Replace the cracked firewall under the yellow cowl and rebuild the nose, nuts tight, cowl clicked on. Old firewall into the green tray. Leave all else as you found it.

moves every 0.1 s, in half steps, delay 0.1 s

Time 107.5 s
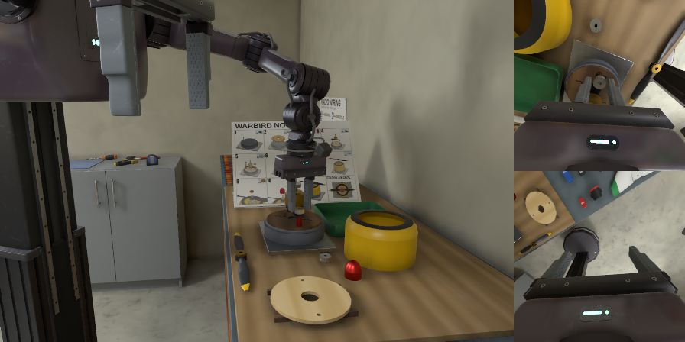C513 R480504333500600500470500405110e409409318 L525567453500600500403500474030e501472517

L497500500500614500500
L499498502498614499500
L497498503500616500500e508480491
L499498502500614500500
L497498500500614500500
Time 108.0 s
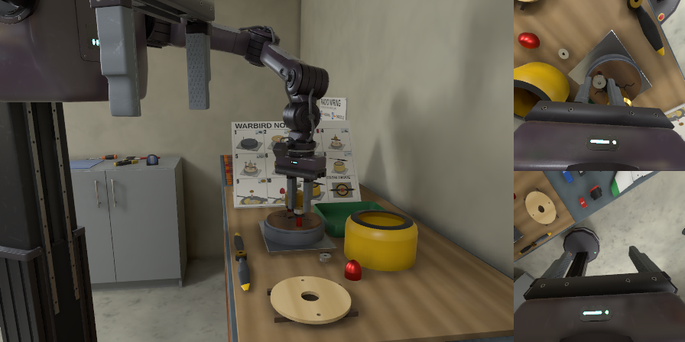C513 R480504333500600500470500405110e409409318 L525567453500600500433500574030e502468516

L497500500500614500500
L499498502500616500500e508480488
L499498502500616500500
L499498502498614499500
L497500500500614500500
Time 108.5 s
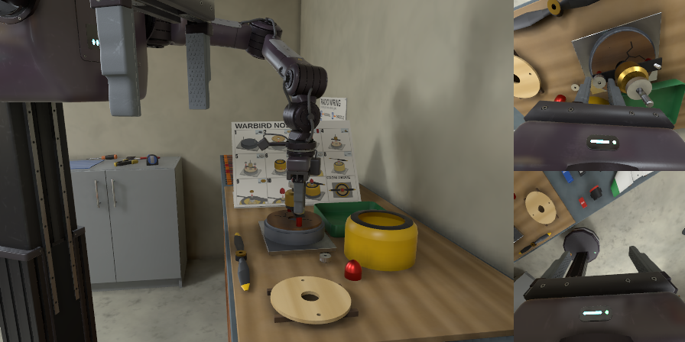C513 R480504333500600500470500405110e409409318 L525567453500600500534500594030e503463514

L499498502500614500500e507478485
L499498502500614500500
L497498500499614502500
L497500500499614502500
L499500502500614500500e504494493
